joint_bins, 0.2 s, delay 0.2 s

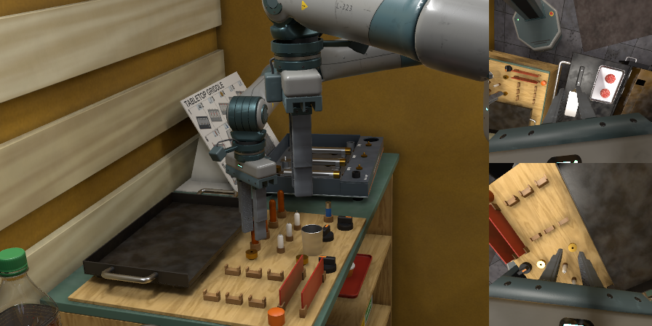R joints 79 28 -91 98 -101 85 39, 607 -112 937, 0 -1 -100, 51 -86 1, 40. L joints 113 56 -97 110 106 -97 54, 542 330 1199, 0 0 -100, 0 100 0, 28. Torso joints 795. Base. Camera 628 1234 1528, -1 -95 -31, -100 3 -6

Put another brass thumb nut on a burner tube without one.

128 128 128 128 128 128 128 80 128 128 128 128 128 128 128 55 128 128 128 128
